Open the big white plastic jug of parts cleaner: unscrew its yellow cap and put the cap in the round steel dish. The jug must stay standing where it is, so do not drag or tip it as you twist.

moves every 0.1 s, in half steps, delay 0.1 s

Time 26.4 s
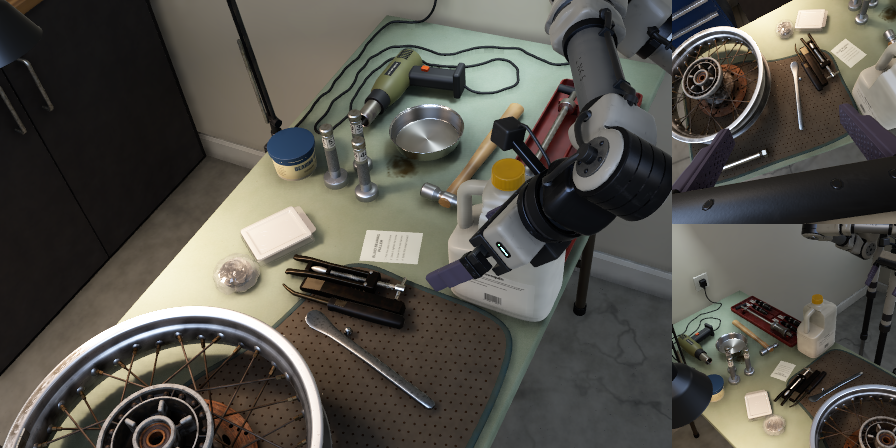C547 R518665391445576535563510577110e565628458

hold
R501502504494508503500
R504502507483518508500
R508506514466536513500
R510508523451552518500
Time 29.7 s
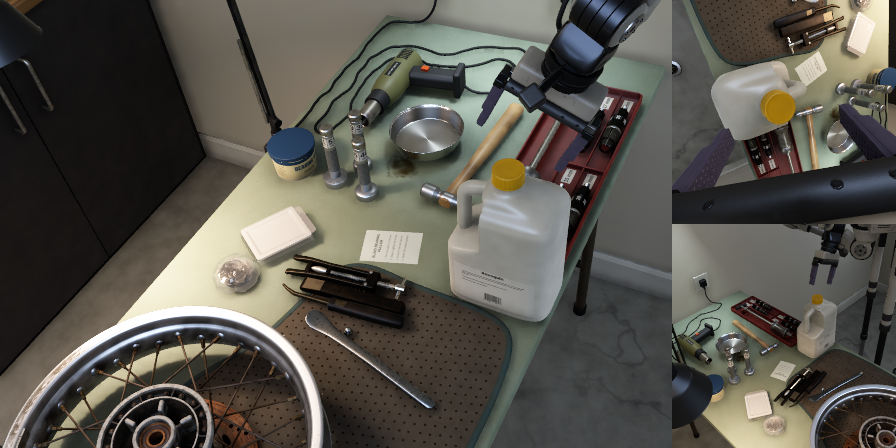C547 R543678446464592515421461547110e630643496

R499502501
R493510504499500496500
R487522509496502490500
R485532511491502478500
R490534509487502471500
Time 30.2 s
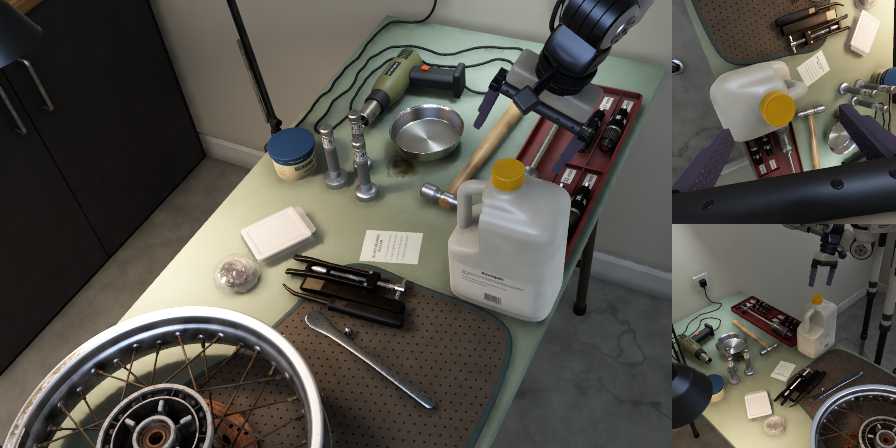C547 R542680447467593514420465548110e628643496

R493534507486502467500
R497536506487502468500
R498540504490504471500
R500542503491504476500
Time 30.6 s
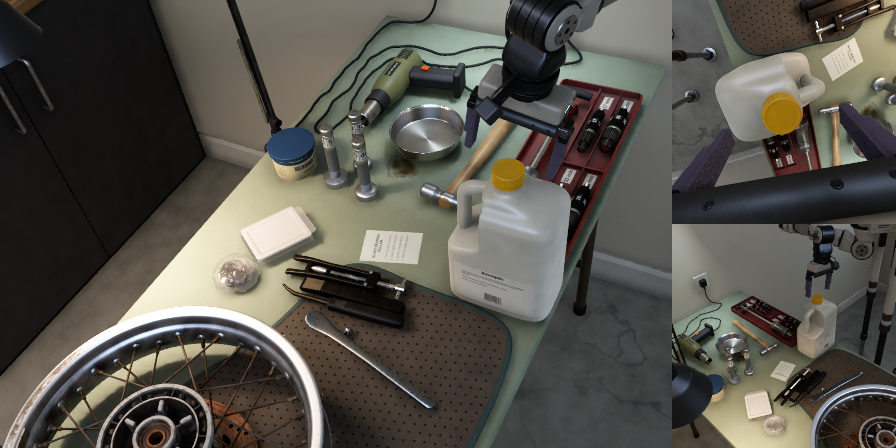C547 R540688449489599505415488552110e619645496

R499536501493502487500
R500526500
R500514500500500500500
R500504500
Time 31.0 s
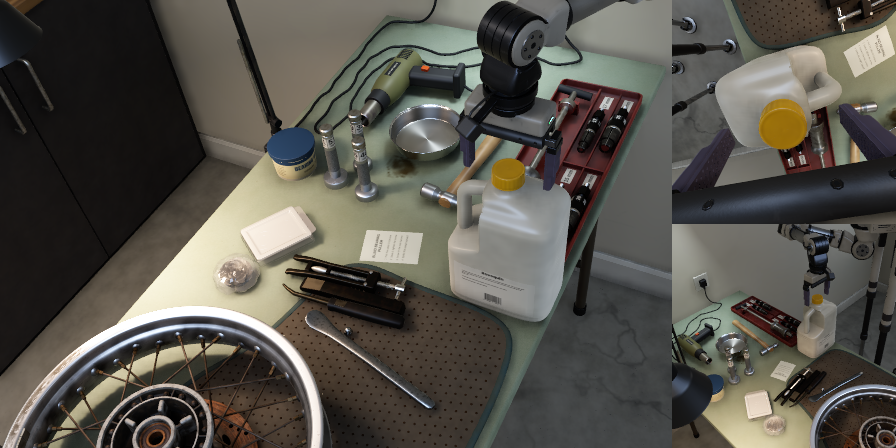C547 R540695449500600500415500553110e615648496

hold
hold
R500500500500500500460
R500500500500500500460
R500500500500500500460
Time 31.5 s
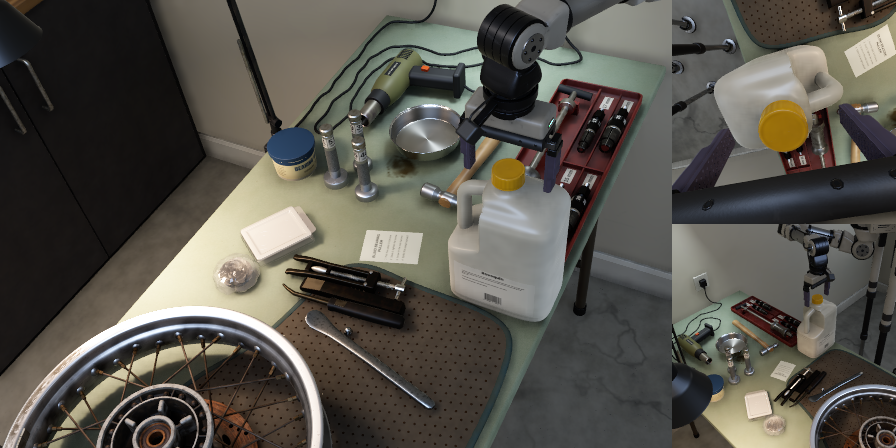C547 R540696449500600500415500553110e615649496

R500500500500500500460
R500500500500500500460
R500500500500500500460
R500500500500500500460
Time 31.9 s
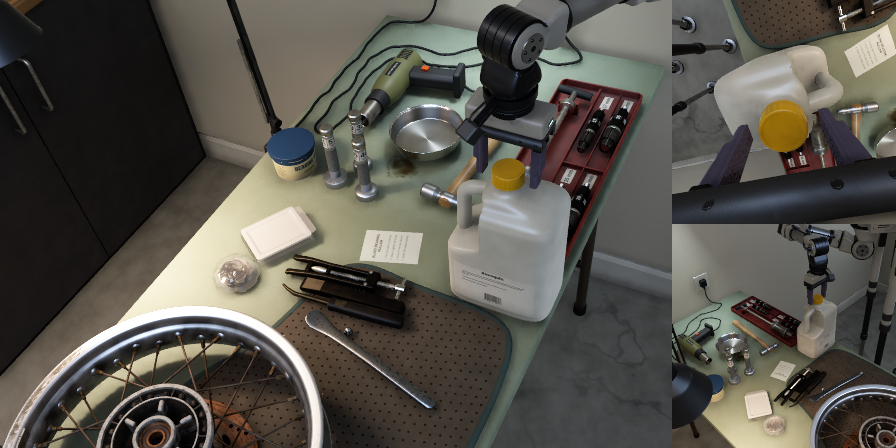C547 R540696449500600500415500553070e615649496

R500500500500500500460
R500500500500500500460
R500500500500500500490
R500504500500500500490
R500510500500500500490
R500516500500496500500
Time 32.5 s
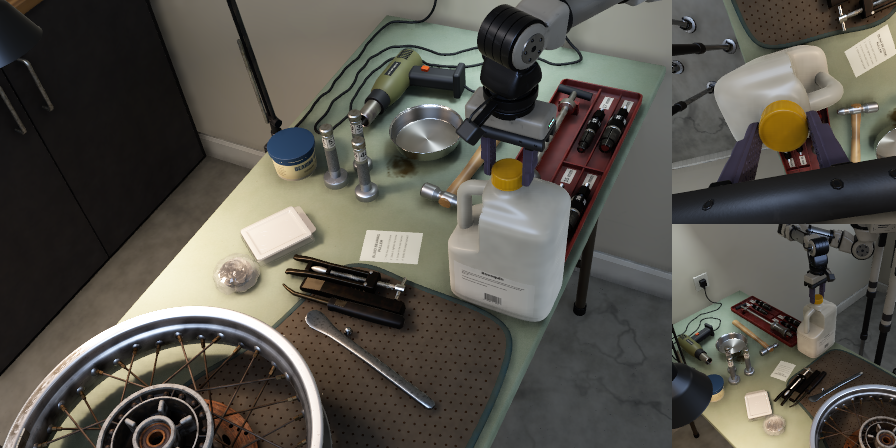C547 R540696449500600500415500553047e615649496

R500518500500486500500
R500520500500474500500
R499520501500462500500
R499520501500456497500
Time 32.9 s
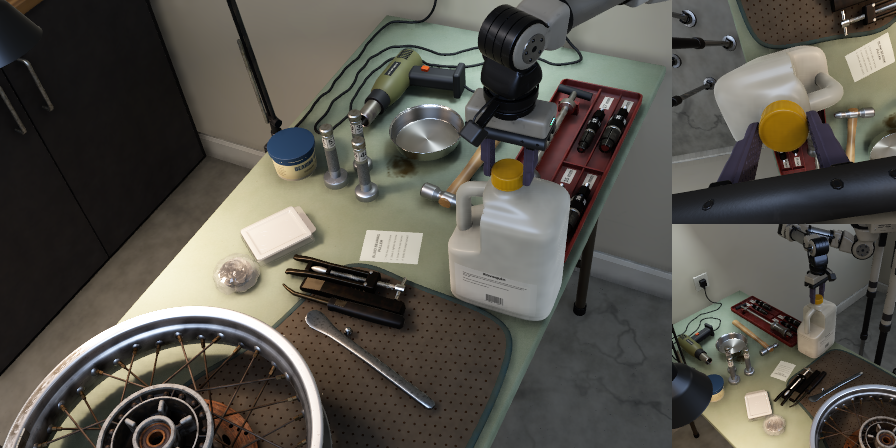C547 R540696449499600500411499545047e615650497

R500520500500454497500e496518504
R501520499500452497500e497514503
R501520499500452500500
R501518499499452499500
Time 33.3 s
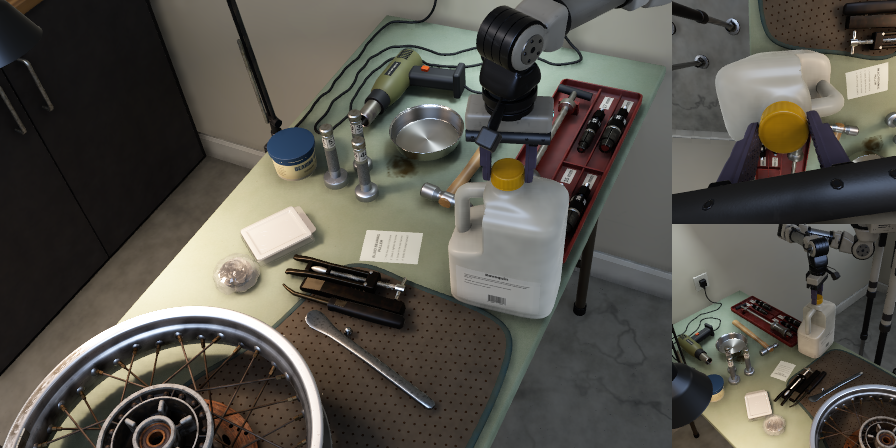C547 R540696449500600500402500519047e614652497

R501516499499454499500
R501516499501460499500
hold
hold
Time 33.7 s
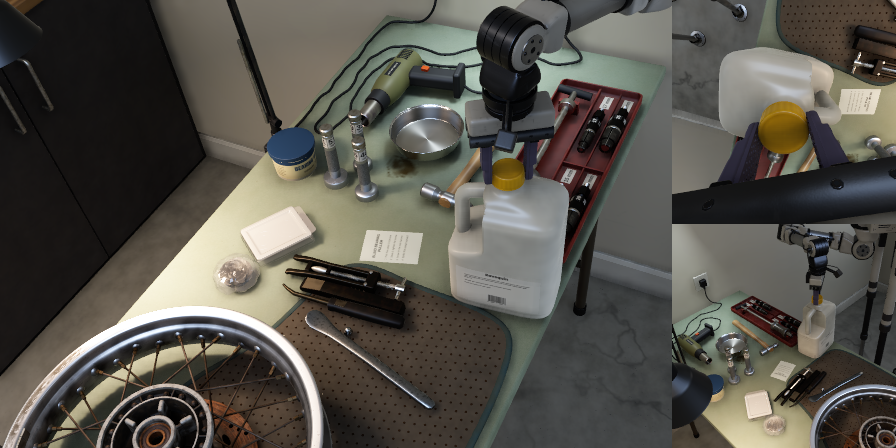C547 R540696449499600500400499496046e613654498

hold
R501508499500496500500
R501502499500500500531
R501500499
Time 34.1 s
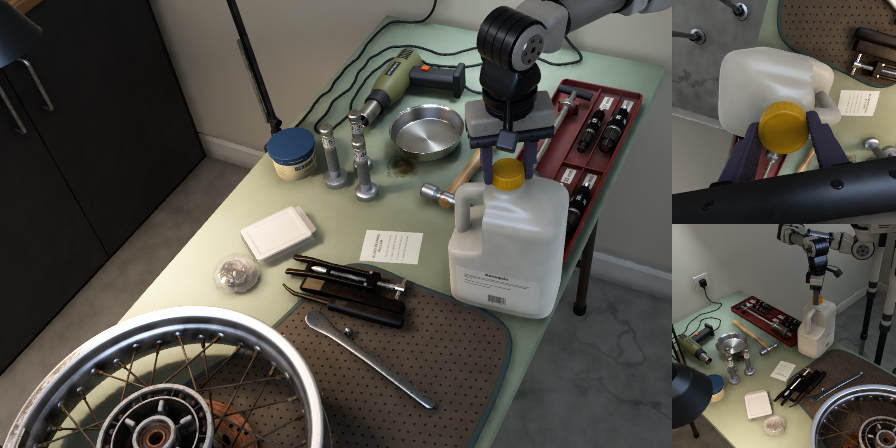C547 R540696449499600500400499495046e613655498

hold
hold
hold
hold
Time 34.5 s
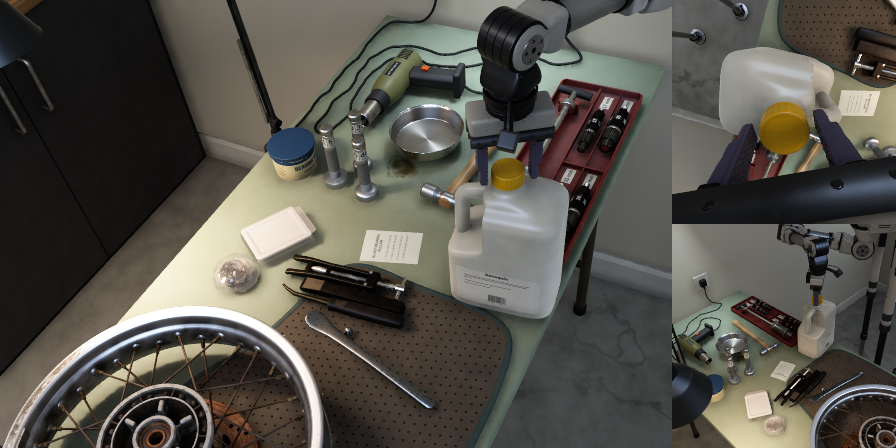C547 R540696449499600500400499495067e613655498

hold
hold
R500498500500506500500
R500486500500532500500
R500474500500558500500
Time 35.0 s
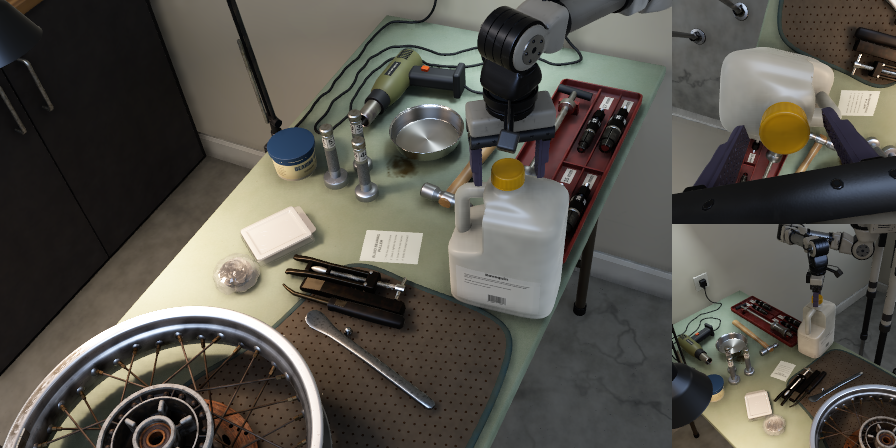C547 R540696449499600500400499496077e613654498

R500466500500572500500
R500468500500570500500e510450488
R500480500500546500500e509466492
hold
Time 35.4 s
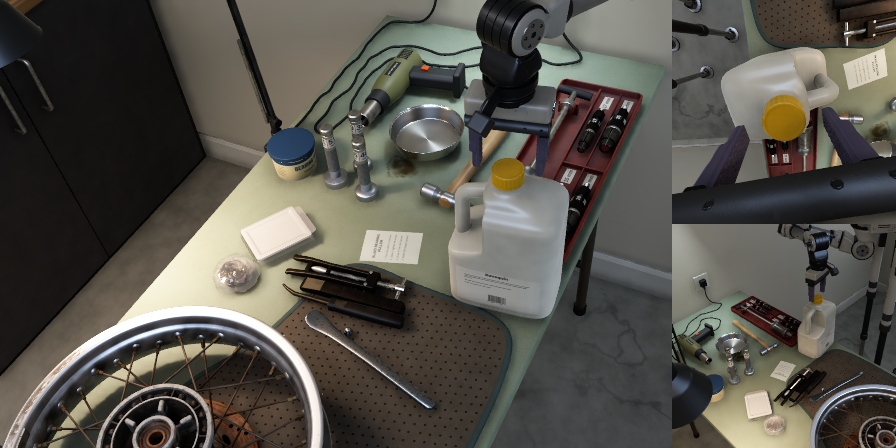C547 R540690449500600500409500541077e615646496

R500500500
R500500500500500500500
R500500500
R500500500500500500467
hold
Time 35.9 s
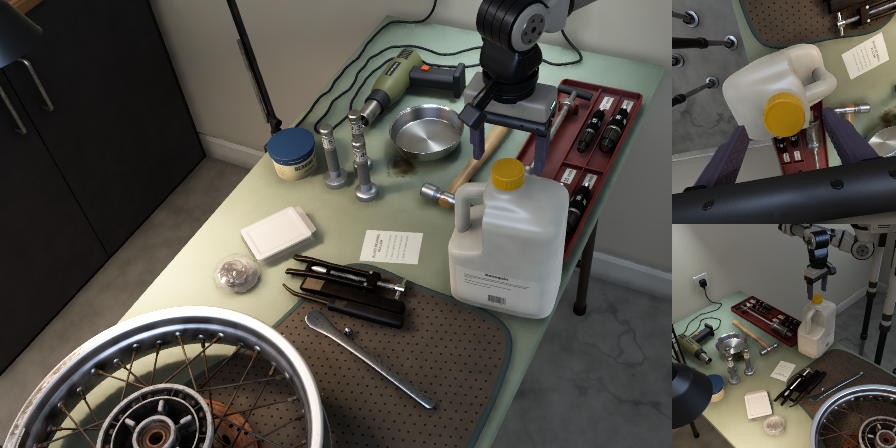C547 R540689449500600500412500548077e615645495

hold
hold
hold
hold
hold
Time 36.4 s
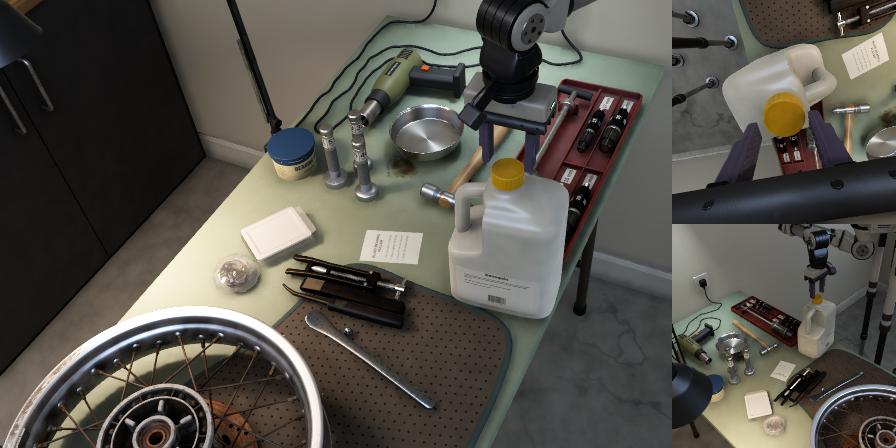C547 R540689449500600500412500548044e615645495

hold
R499500501500500500494
hold
hold
hold
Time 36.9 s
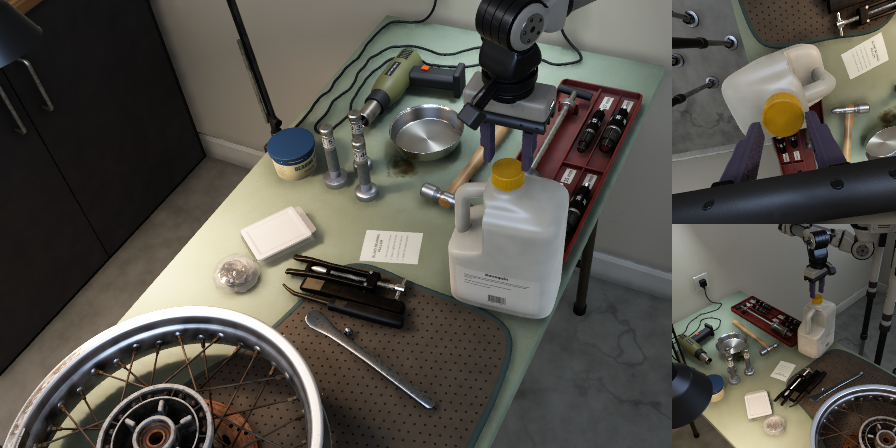C547 R540689450500600500412500548044e615645495

hold
hold
R501504499
R501518499
R500532500500496500500
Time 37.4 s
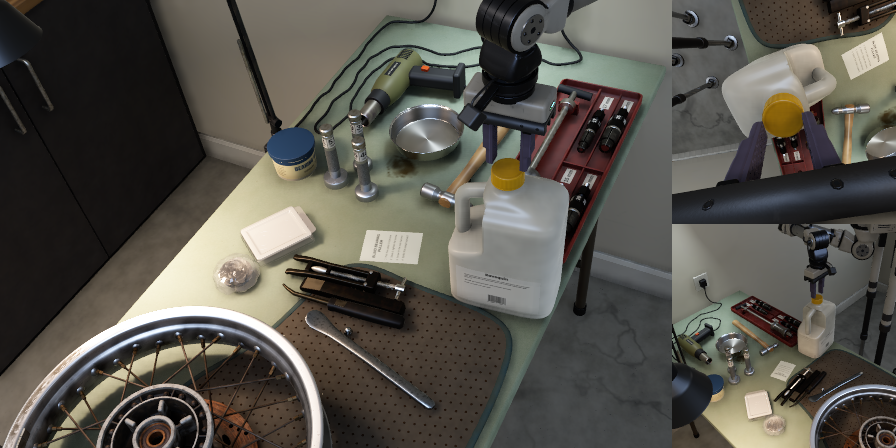C547 R540690449500600500412500548038e615645495

R499534501500472500500
R500536500500444500500
R500548503500412497500
R503558506500388497500e495548510
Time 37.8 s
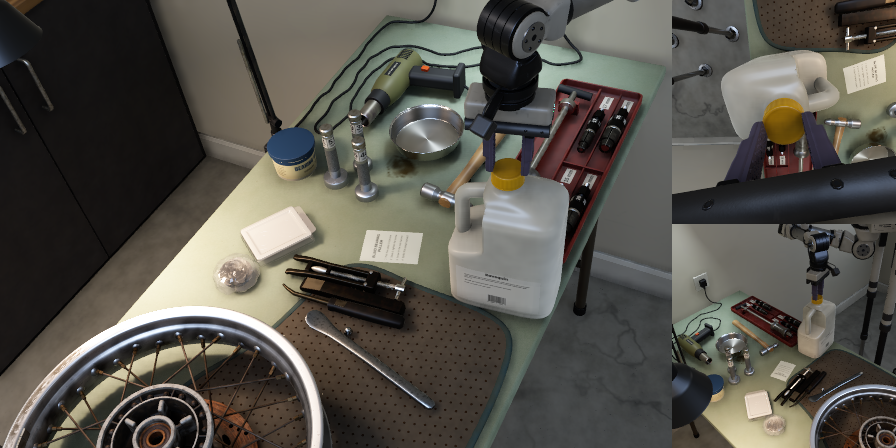C547 R540691449499600500403499525038e614649496

R501552507500376497500e503526506
R496504504499524499500e500500500
hold
hold
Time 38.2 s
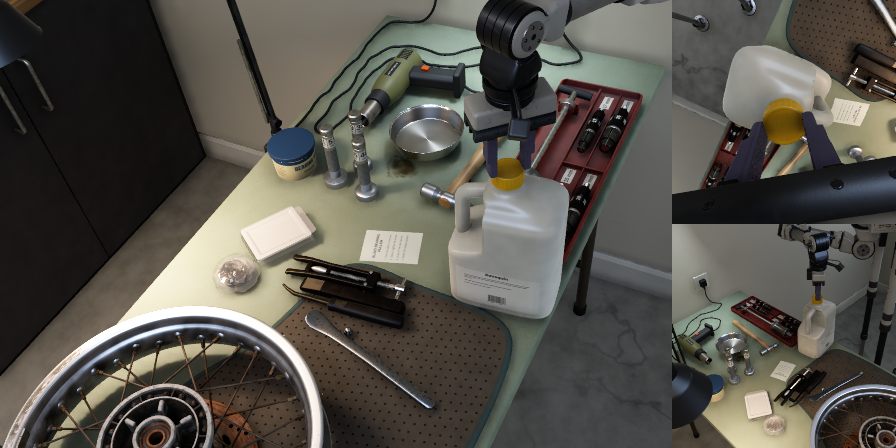C547 R540691449500600499400500492038e613651497

R497506503501514501500
hold
R499504501
R499502501
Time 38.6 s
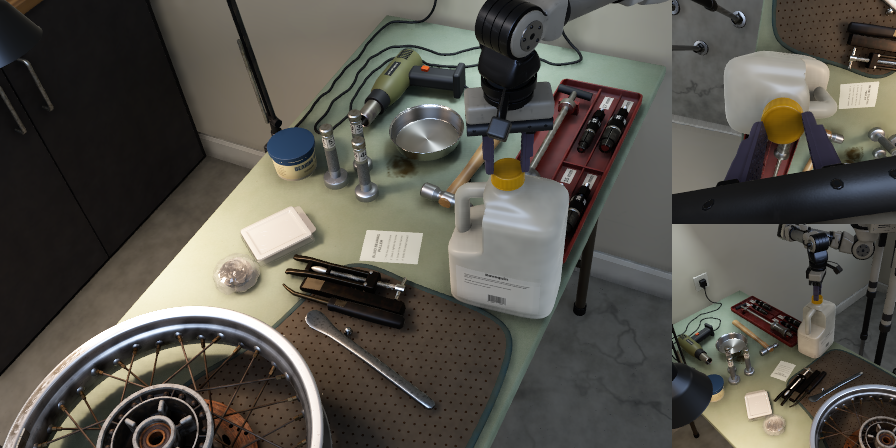C547 R539691449500600499400500505038e613651497

R501500501
R501504501
R503514503503498500500
R504522504501490499500e506498500
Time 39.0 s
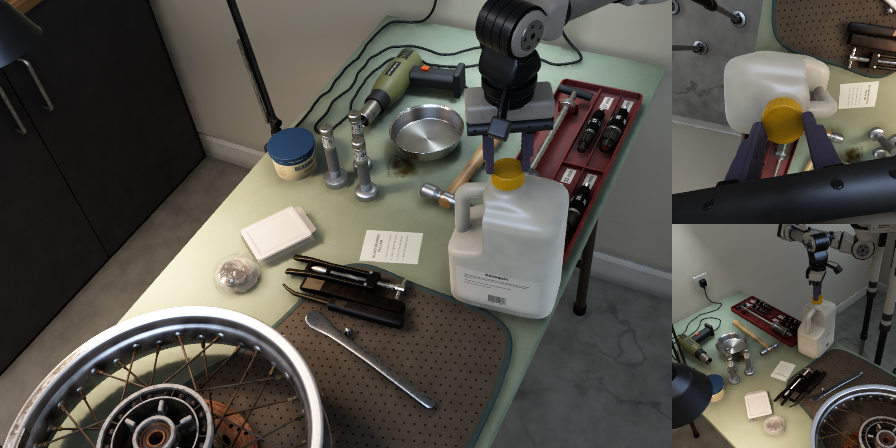C547 R539691449499600499400499505038e613651497

R504526504501472499500e513488499
R504530504501456499500e508496500
R504530504500446497500e501516504
R504530504500450497500
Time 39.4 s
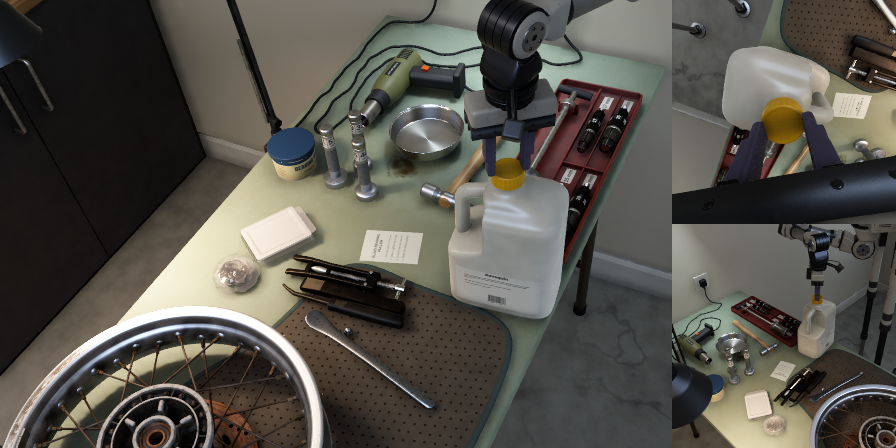C547 R539691449499600500401499484038e614649496

R504530504501470499500
hold
hold
R504510504
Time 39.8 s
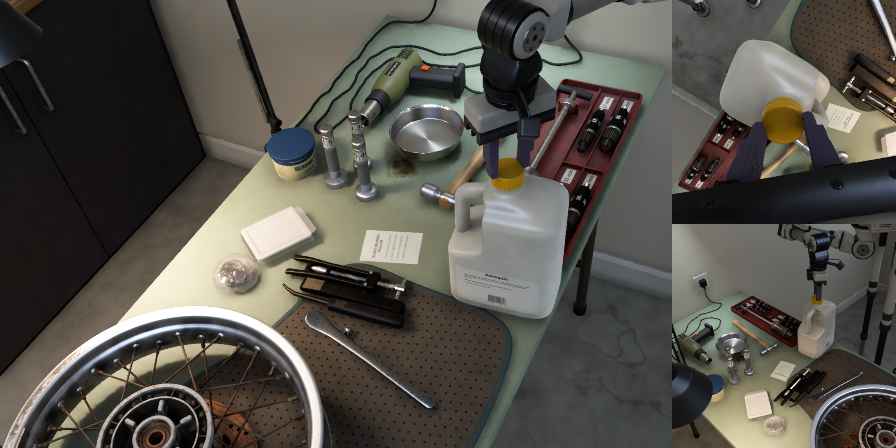C547 R540691449499600500406499466038e613651497

R504496504500500497526
R504492504
hold
hold
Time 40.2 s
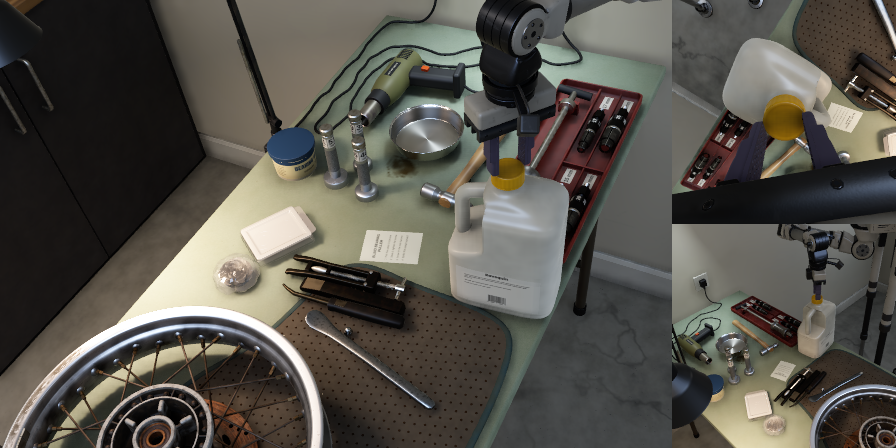C547 R540690450500600500406500466043e613650497

hold
hold
R500502500
R500514500
R500528500
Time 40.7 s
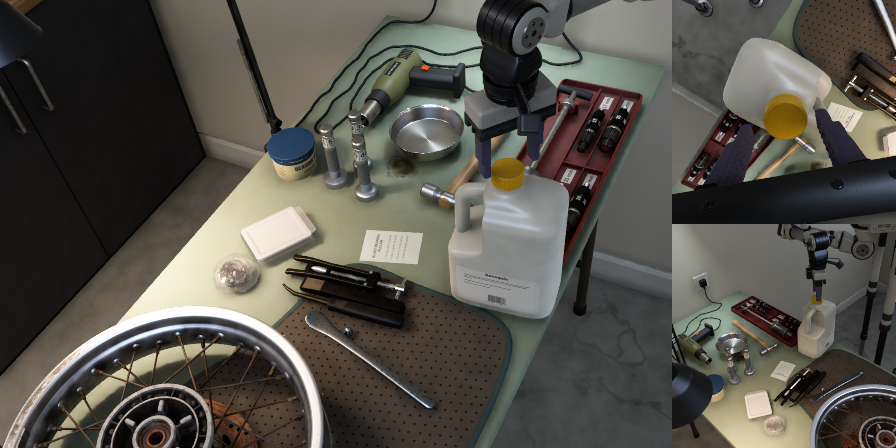C547 R540690449500600500406500466064e613650497

R500528500
R500520500500500500460
R500510500499500501460
R500504500499500501460
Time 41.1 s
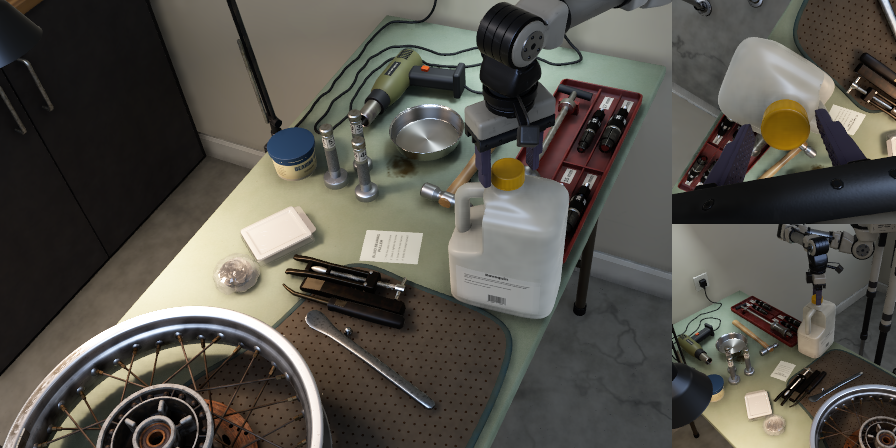C547 R540695450500600500406500466064e613652497

hold
hold
R500500500501500499460
R503500500501500499490
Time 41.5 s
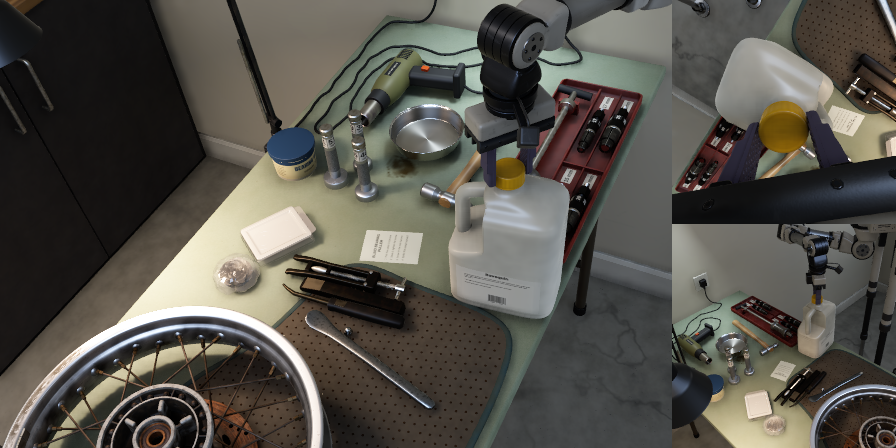C547 R540696449499600500406499466046e614653497

R503500500500500500490
R503500500500494500490
R503500500501472499500
R503500500501444499500e500490497
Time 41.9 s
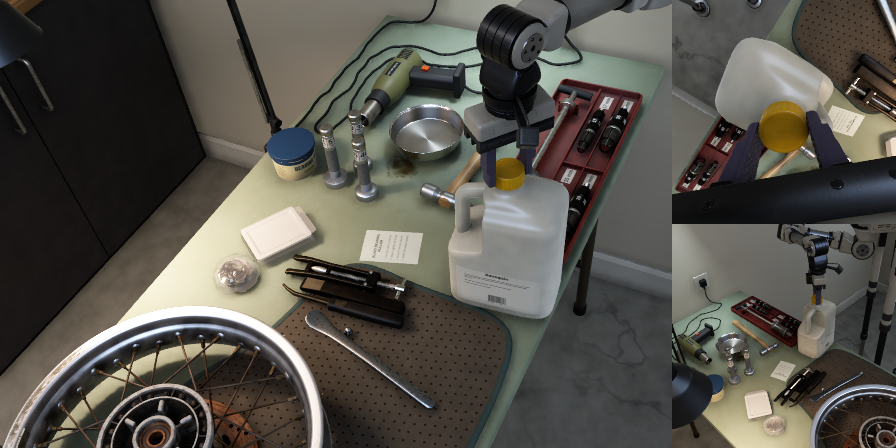C547 R540696449499600500406499465046e614653497

R503500500500416500500e506488497
R503502500501394499500e503498500
R503502500501384499500e503496500
R504504502500382497500e499504501
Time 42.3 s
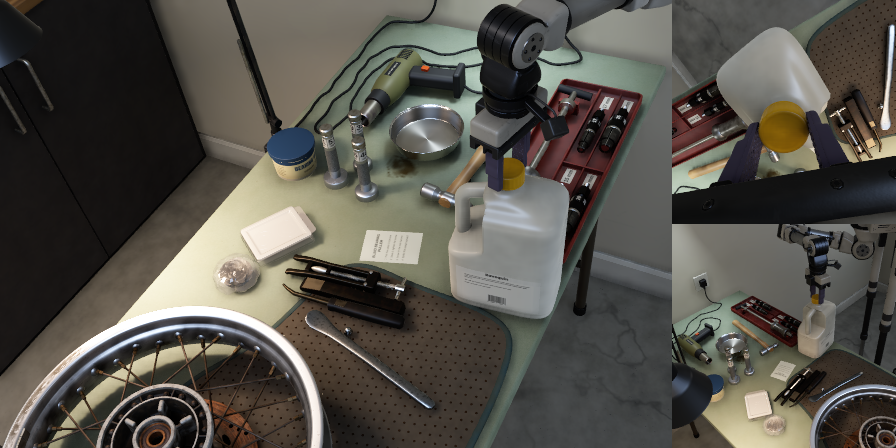C547 R539696449499600500438499422046e614653497

R504504502500382497500e501494499
R504504502501380499500e500502500
R504504502501380499500e501496499
R503504503500382497500e500498500
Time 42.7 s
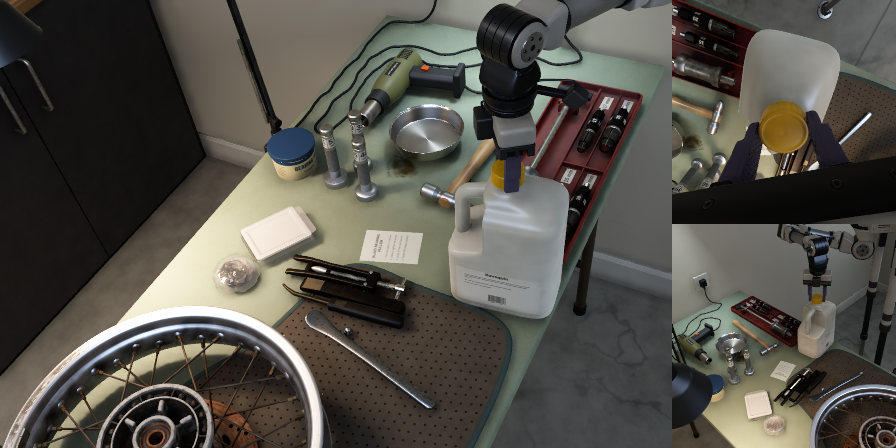C547 R540695449499600499516499401046e614652497

R503504503501382499500e500500500
R504504504501382499500e499498499
R503504503501382499500e499506501
R503504503501382499500e501494499
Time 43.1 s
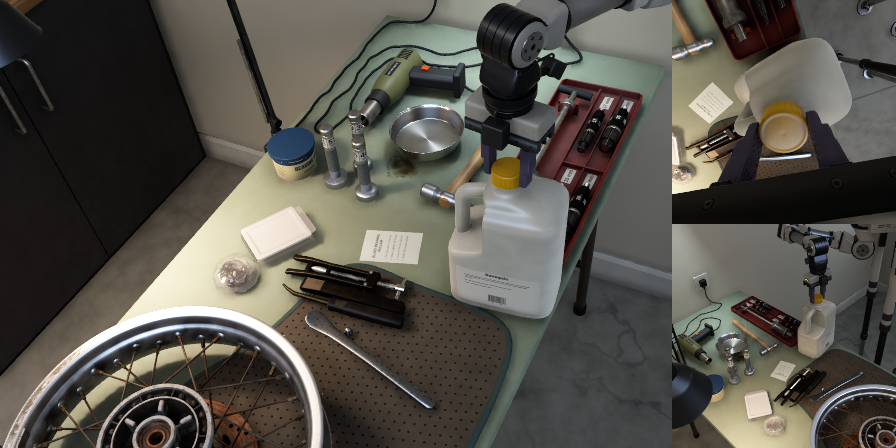C547 R540695449499600499584500446046e614652497

R503504503501380499500e496500498
R503504506501380499500e501496499
R501504504501382499500e500498500
R501504504501382499500e501502501
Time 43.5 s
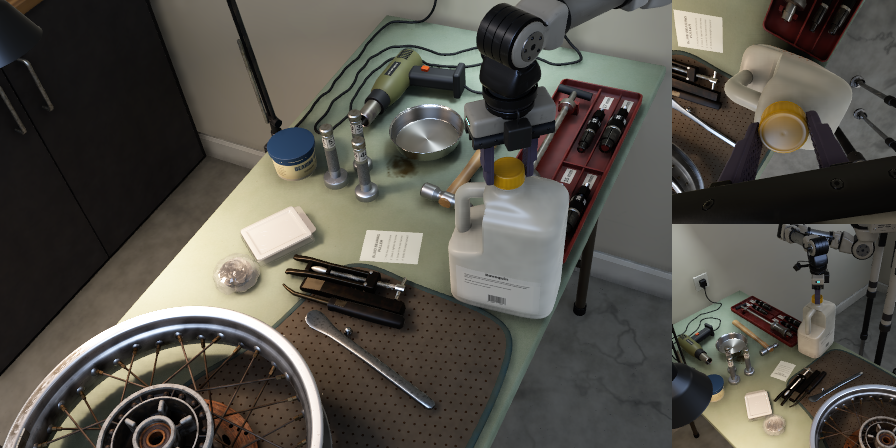C547 R540695449500600499596500527046e614652497

R501504504501382499500e499496499
R501504504501382499500e499506501
R501504504501382499500e501494499
R500504503501386499500e500498500
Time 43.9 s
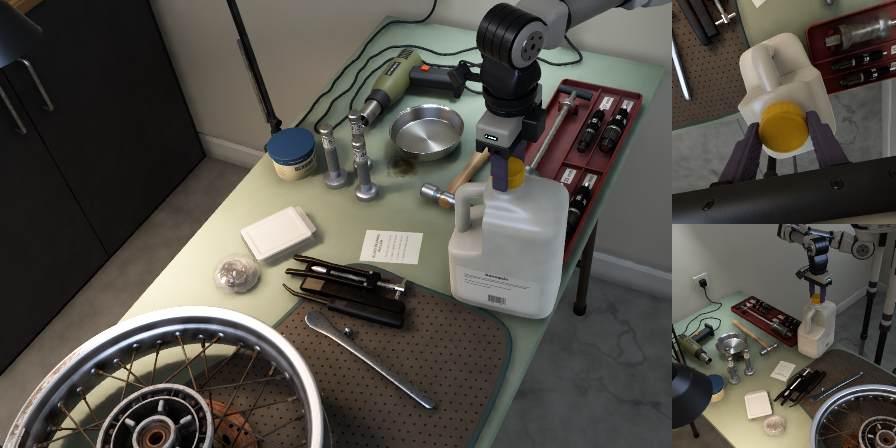C547 R540695449500600499545501589046e614652497

R500500503501408499500
R500496503501436499500
R500490503500466500500
R501486501
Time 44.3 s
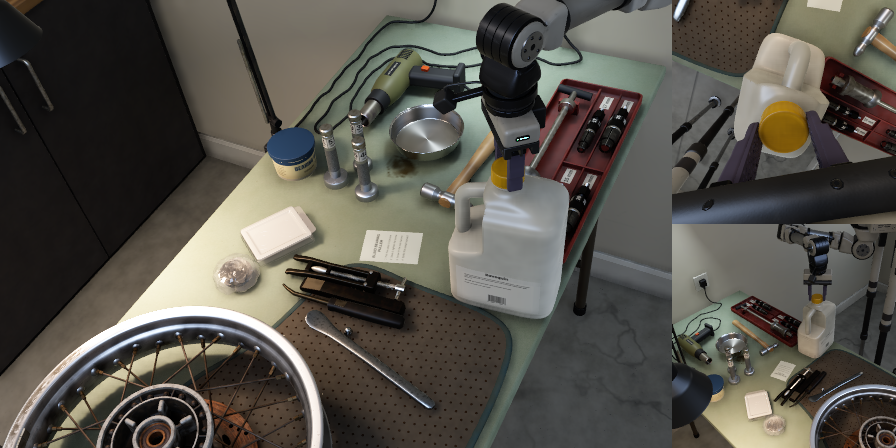C547 R540695449500600500481500598046e613654497

R500488500e504488499
hold
hold
hold
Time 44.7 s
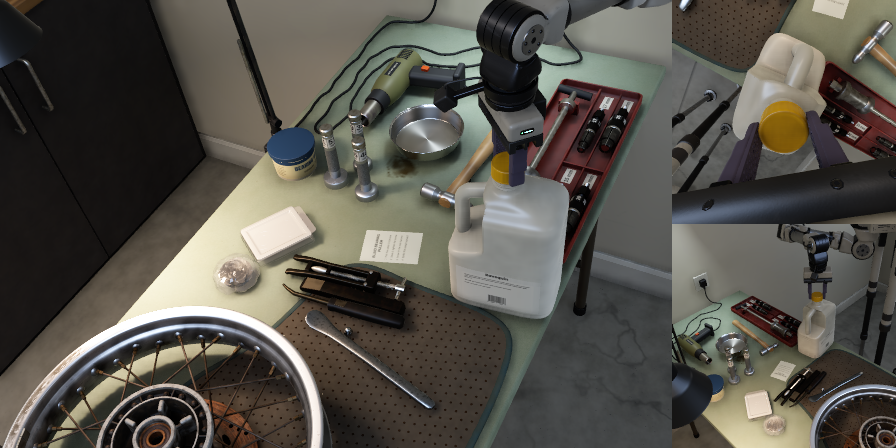C547 R540693449500600500476500597046e613653497

R500488500
R500474500500502500500
R498468504500510500500
R497472511501522501500
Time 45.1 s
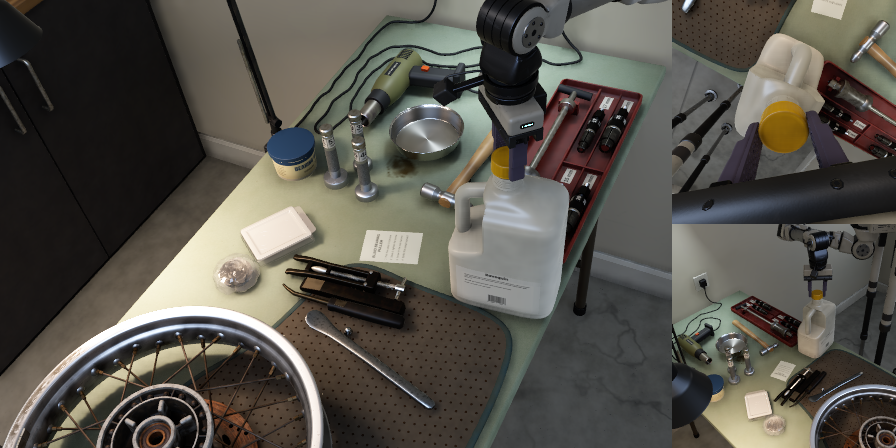C547 R540689449500600500477500597046e613652497

R493472534504540504500e517472495
R488472560507552507500e528468496
R481480591509556513500e538476497
R474494614513556518500e542490502
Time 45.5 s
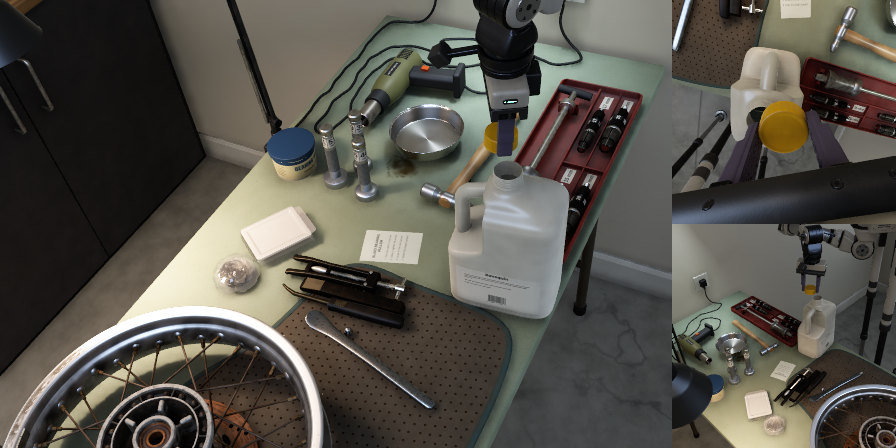C547 R538683458497600504507497600046e616646496

R471510625516552520500e542502505
R472522626516546523500e538510506
R472534626515540525500e534520507
R472542623515536525500e529528508
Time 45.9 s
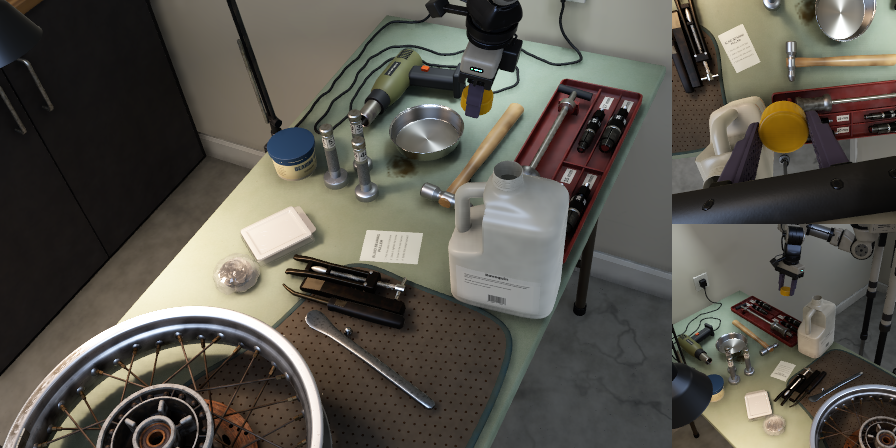C547 R532686484486598517543491590046e624646497

R473552618513534523500e522538509
R474558614510532523500e518546511
R474566608508530523500e512550510
R476574604505528520500e505550509
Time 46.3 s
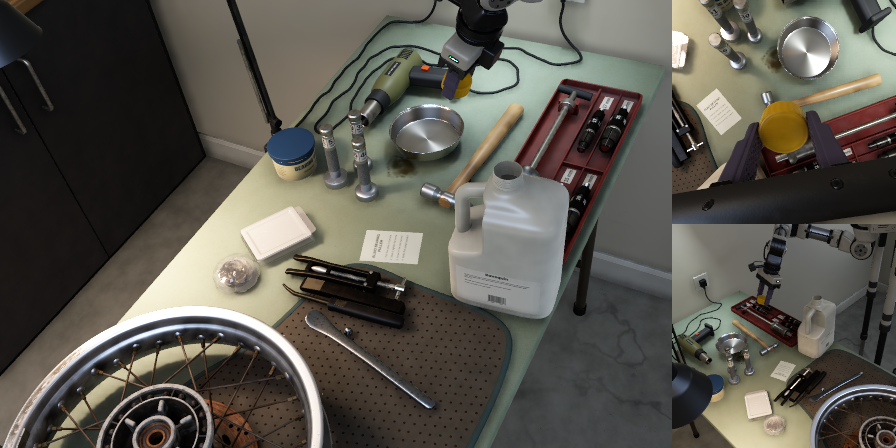C547 R527696508476593528565493576046e629653499

R479584595501526516500
R481590586497526511500
R484592572495522510500
R486588556495516507500
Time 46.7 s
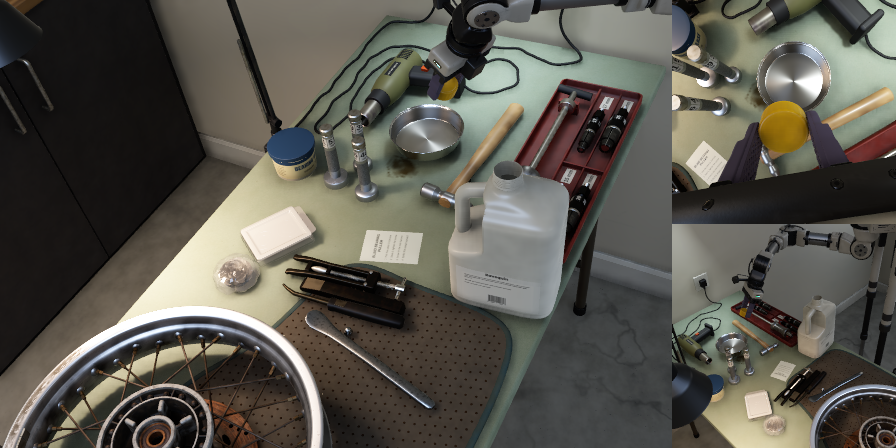C547 R523713528473591533579501562046e628664500

R490568536498510504500
R492546521500504503500e494520500
R497522508
R500506503
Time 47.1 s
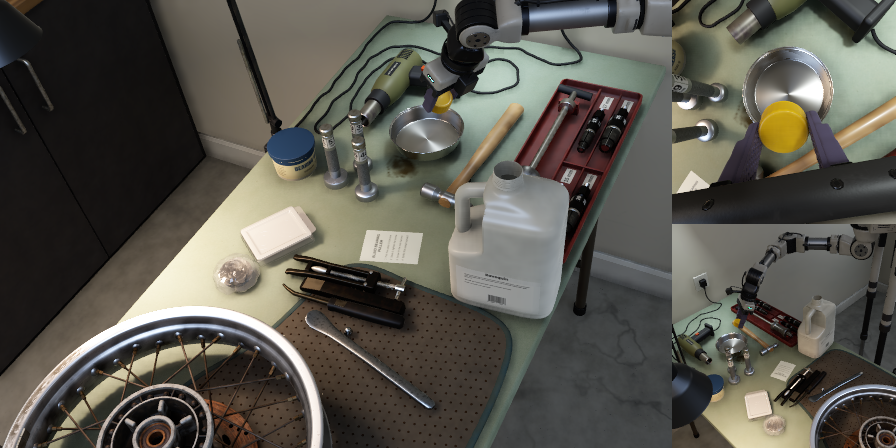C547 R521726535472590533582505557046e626673500

hold
hold
R493516510497500497500
R485532522493500495500
R482552530486500488500
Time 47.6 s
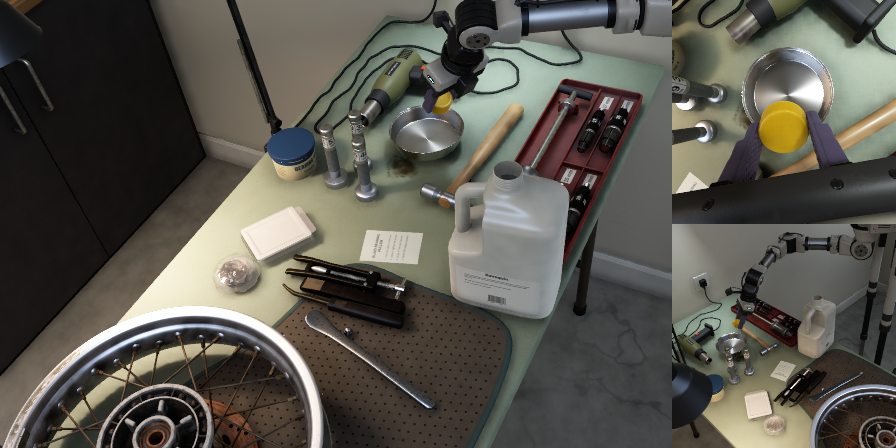C547 R521727536472590533582505557046e625674500

R482560533480502481500
R485562525474502475500
R489556518473500476500
R494558511473500476500
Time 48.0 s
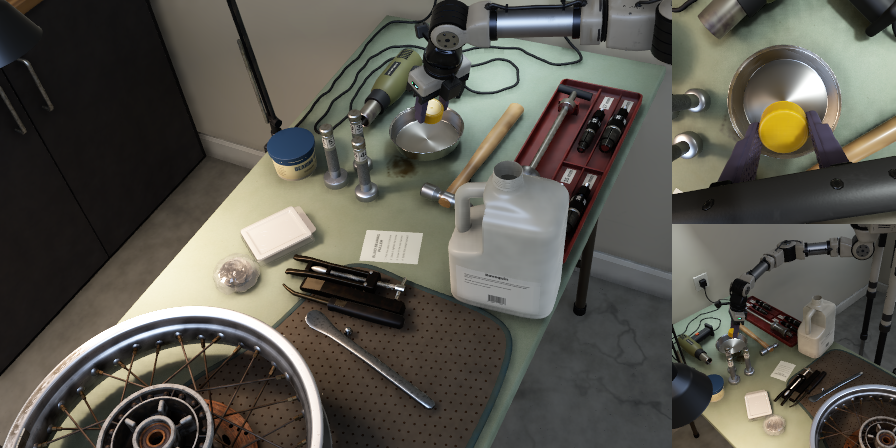C547 R517739542484597519583503556046e610678498

R498560510474500478500
R498554504481500482500
R500542503491500490500
R501528501
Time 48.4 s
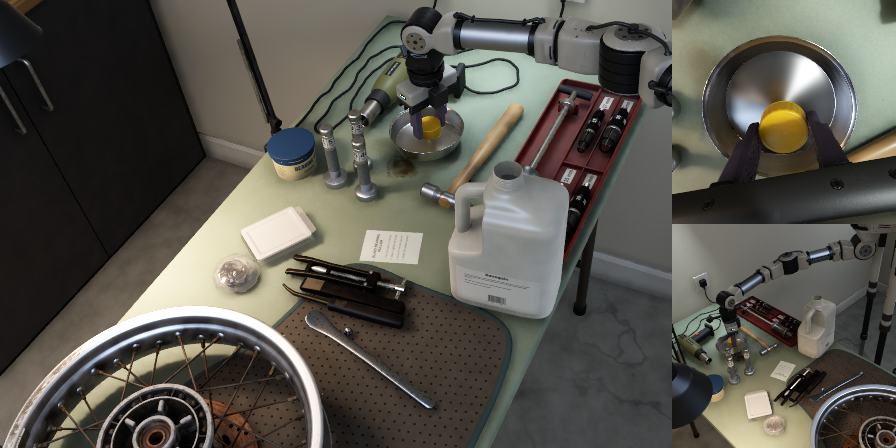C547 R516751544499600501583501556046e590683491

R501518501
R500508503
hold
hold
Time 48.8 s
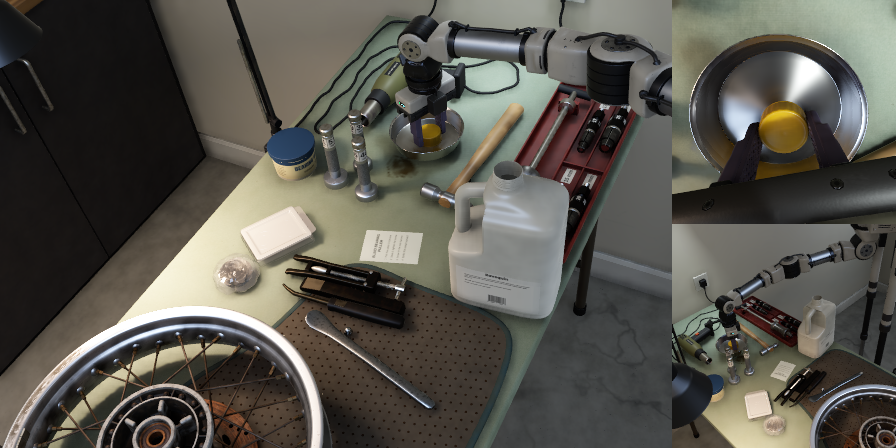C547 R516754544500600500583500556046e586685489

hold
R501504501500502500514
hold
hold
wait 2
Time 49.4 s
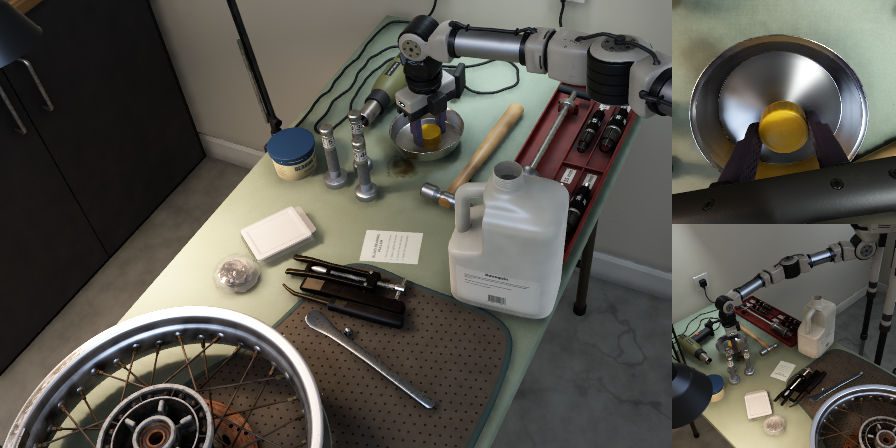C547 R516755544500600499583500556053e586685489

hold
R500486500503500500500
R500462500504500502500e524474514
R501436501510500507500e553464528
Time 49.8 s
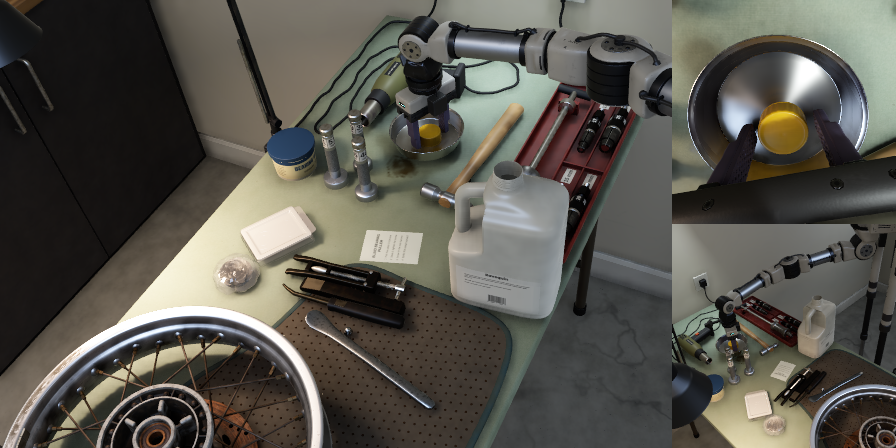C547 R516754544500600500583500555060e587685490

R501422499519500518500e592460541
R504422496526500522540
R509428492529500525540
R509430486526498525540
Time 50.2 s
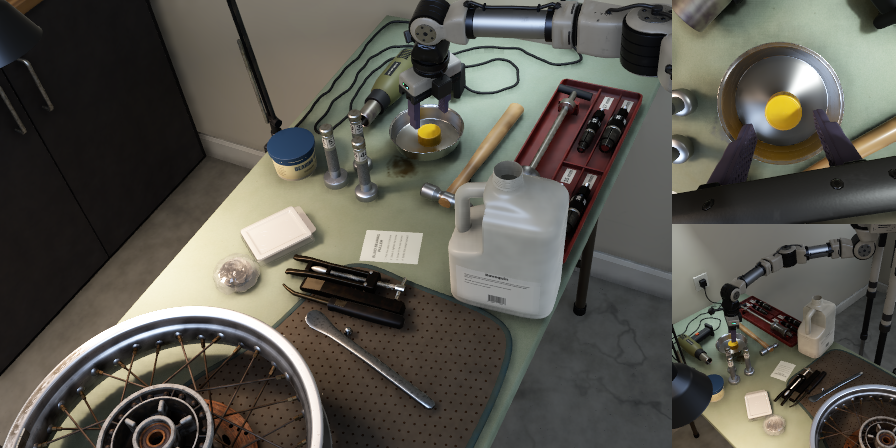C547 R517740544490599513583501555060e603677497

R513432482523498522540
R515440481518500516540
R513456482511500509500
R508474488e520480501
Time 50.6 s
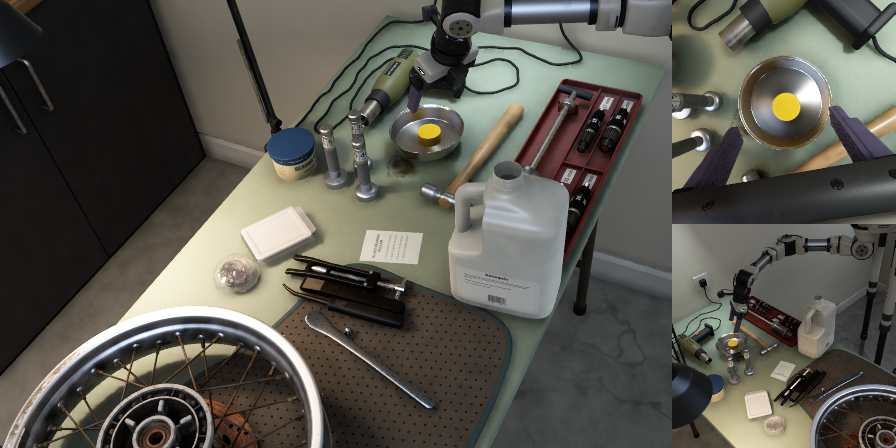C547 R520726540476592530583504556099e620673500

hold
hold
R500500500
hold
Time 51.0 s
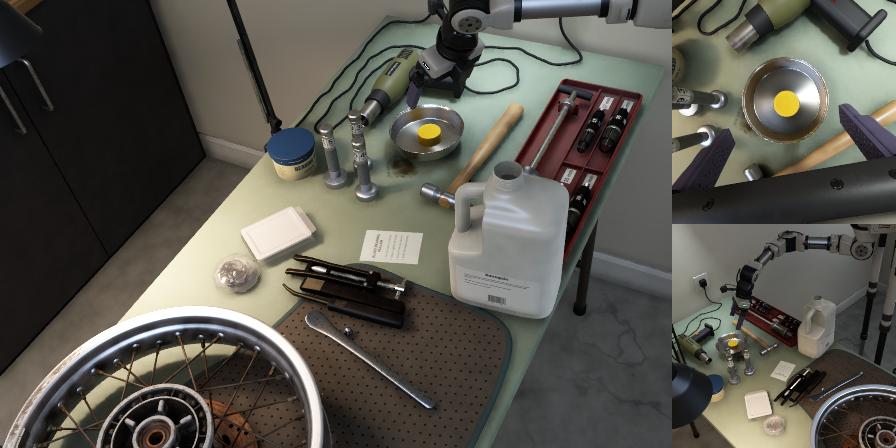C547 R521722539474591531583504556110e623670500

R500500500
hold
hold
hold
